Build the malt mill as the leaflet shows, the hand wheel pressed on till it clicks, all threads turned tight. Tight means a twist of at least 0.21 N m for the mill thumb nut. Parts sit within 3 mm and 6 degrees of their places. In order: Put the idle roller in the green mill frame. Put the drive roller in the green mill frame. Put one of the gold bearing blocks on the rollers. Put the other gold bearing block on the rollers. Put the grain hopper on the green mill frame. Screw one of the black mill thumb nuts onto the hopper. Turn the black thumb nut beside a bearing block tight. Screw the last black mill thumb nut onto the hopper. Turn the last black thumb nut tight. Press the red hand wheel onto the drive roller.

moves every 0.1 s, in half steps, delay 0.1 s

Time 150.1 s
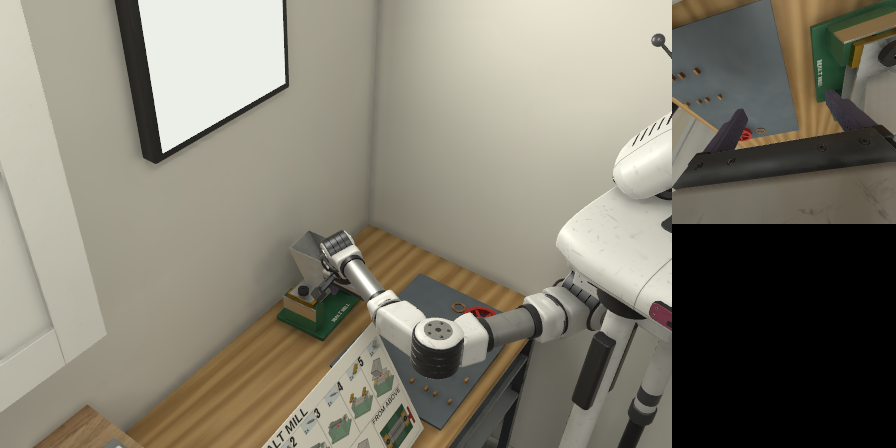C538 R515819577520594528420499560110e547757484

R613532515524508478500
R613532519524508478500
R612530522522508479500
R612528525521510480500
R611526528521510480500
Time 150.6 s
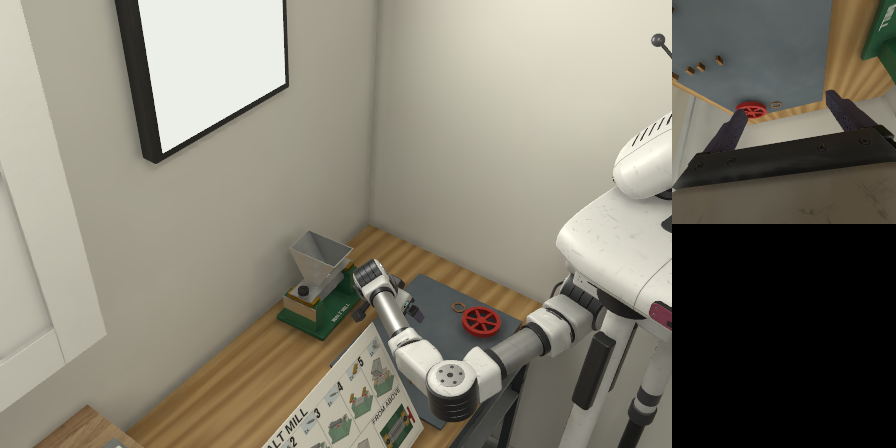C538 R544827581538581544425500566110e554773472

R611524528521508480500
R611522528521508480500
R609518529521508480500
R609516529518508480500
R607516528518508480500
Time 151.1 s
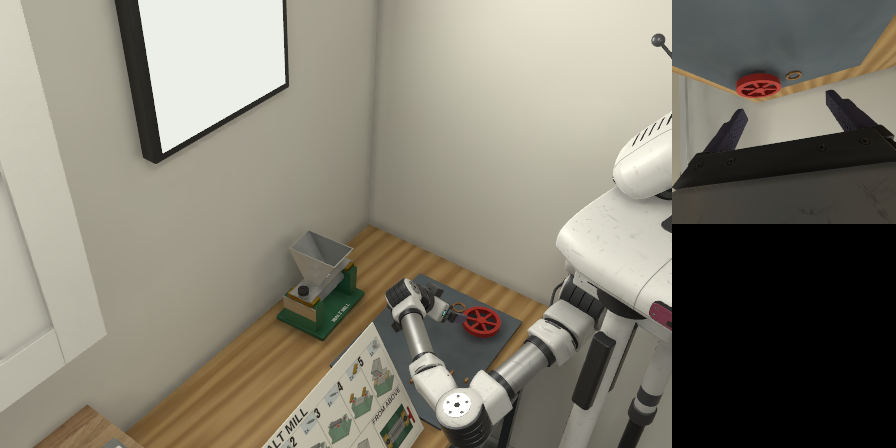C538 R573833589554564554430500571110e561790470

R598514526517508482500
R586512522516506483500
R569512516510504489500
R551510513506504494500
R530510507502502496500
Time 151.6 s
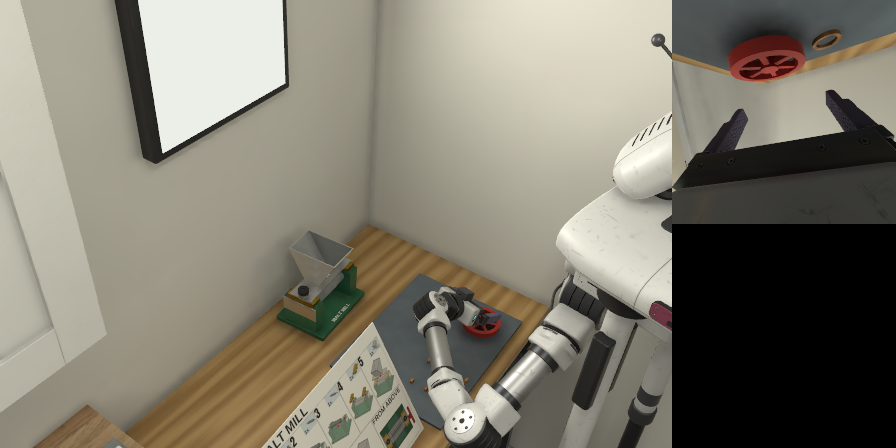C538 R595837595565550557434500575110e567803471

R514512503
hold
hold
hold
hold
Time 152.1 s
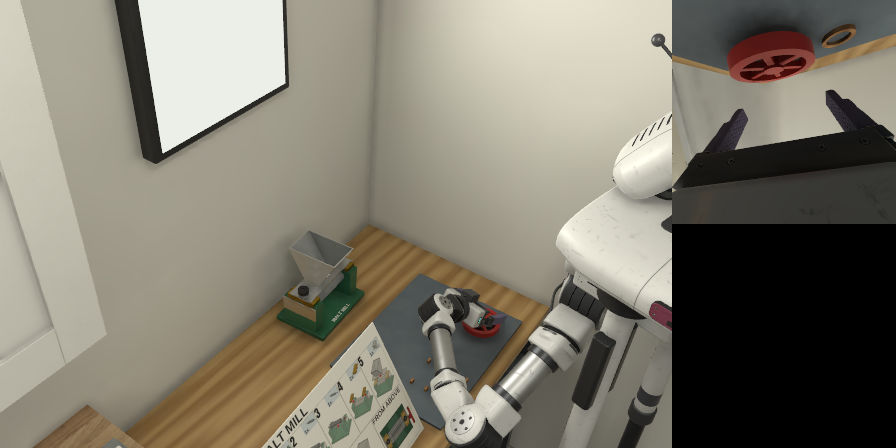C538 R598839596566548557434500575110e568805472

hold
R499514498
R498528497
R498544497
R500552496
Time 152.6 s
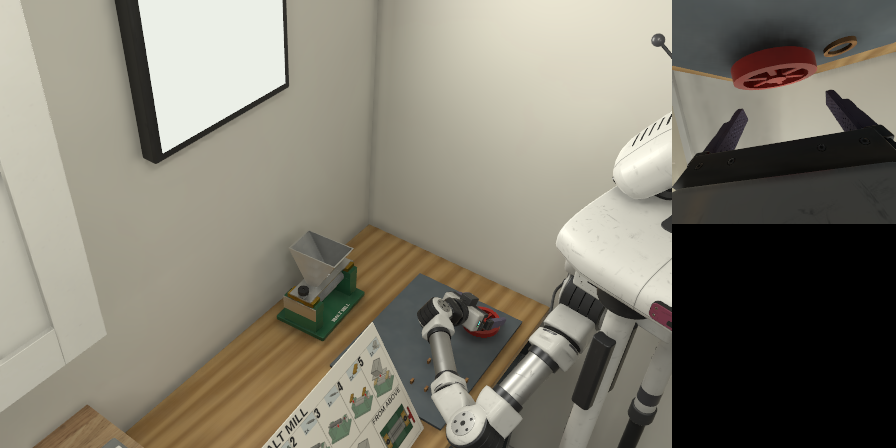C538 R597842595566548557434500575110e569806472

R501550497e517522504
R500540500
R500526500
R500516500
hold
